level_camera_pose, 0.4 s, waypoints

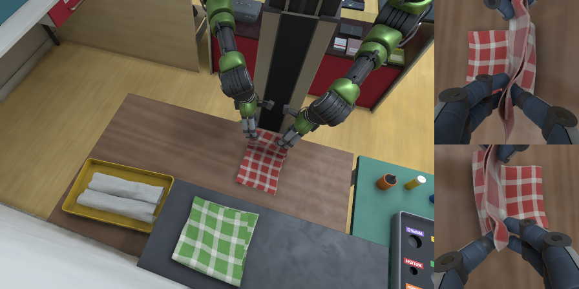R 108 783 470, 20 87 -46, -32 -39 -86, 0, tips 0 -10 147, 12 5 148, -12 6 147. L 204 784 435, -48 85 -19, 33 38 87, 0, tips 0 6 146, 12 -6 147, -12 -5 148. Base. Camera 902, -2 88 48, 100 2 0
R527696368520587454468461414000t500500500i500500500m500500500 L551696359452585481533538587000t500500500i500500500m500500500 B500500500

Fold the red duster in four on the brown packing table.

R523700357523590464466473410000t500526486i500480489m500481491 L547701348455589491534527590000t500477486i500518491m500520489
